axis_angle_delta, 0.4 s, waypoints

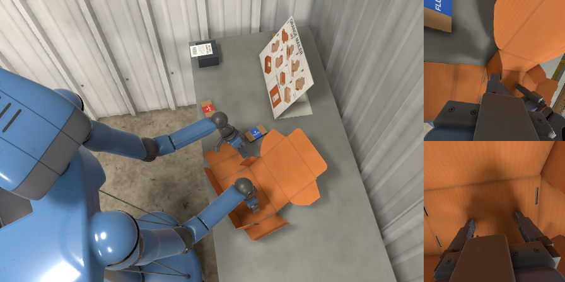R 556 -106 797, 16 0 -99, 4 -100 0, 92. L 630 71 879, 26 -50 -82, 3 -85 53, 0. Base. Camera 237 -561 2404, 17 44 -88, 88 -47 -6

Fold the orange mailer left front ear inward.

right position: -0.2 -0.1 -1.5; rotation: -0.97 0.23 -0.08 1.5; gripper: 9.4
left position: -6.2 5.0 -0.4; rotation: 0.93 0.35 -0.10 8.6
base: 0.0 0.0 0.0
